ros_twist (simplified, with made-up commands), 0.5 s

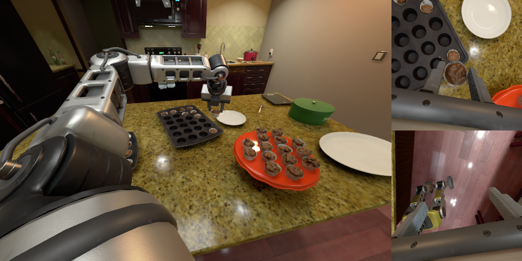R 299 -356 396, 0 0 -100, 0 -100 0, 110. L 513 413 179, 39 28 -88, 58 -81 0, 41. Base. Head 49 35. Camera 97 67 440, 53 62 -58, 76 -65 0

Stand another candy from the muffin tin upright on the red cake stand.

right_twist: {linear: {x: 0.000, y: 0.000, z: 0.000}, angular: {x: 0.00, y: 0.00, z: 0.00}}
right_gripper: {position: 0.110}
left_twist: {linear: {x: 0.017, y: -0.235, z: 0.021}, angular: {x: 0.00, y: 0.00, z: 0.00}}
left_gripper: {position: 0.039}
cmd_vel: {linear: {x: 0.000, y: 0.000}, angular: {z: 0.000}}
head: {pan: 0.00, tilt: 0.00}
